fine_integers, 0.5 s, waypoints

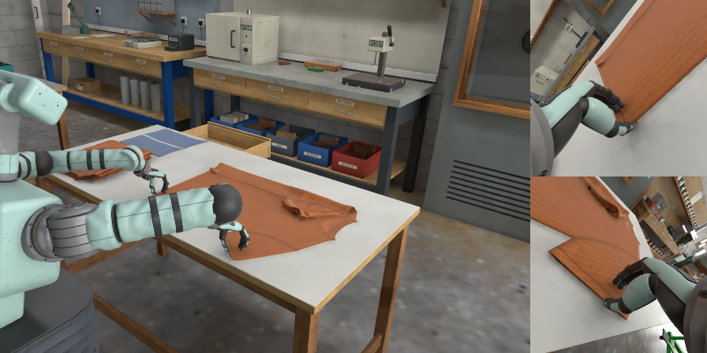R 581 -268 816, 6 -4 -100, 80 -59 7, 28, tips 13 19 104, 18 60 105, 3 60 105. L 705 187 817, 8 0 -100, -100 4 -8, 28, tips 13 -19 104, 17 -60 105, 4 -60 105. Base. Camera -353 -1010 1575, 76 51 -40, 57 -82 3
58118,-26836,81613,27478,13876,548,2798,1269,1933,10435,1761,5969,10493,319,6015,10500,70524,18666,81662,-21354,22254,-804,2796,1270,-1929,10427,1741,-5994,10524,365,-5976,10503,0,0,0

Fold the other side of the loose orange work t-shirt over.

58129,-26882,81028,27349,13794,585,2294,1263,2404,10408,1761,5769,10493,319,5815,10500,70662,18673,81129,-21266,22164,-978,1994,1278,-2717,10306,1742,-5494,10423,365,-5775,10503,-6,12,0
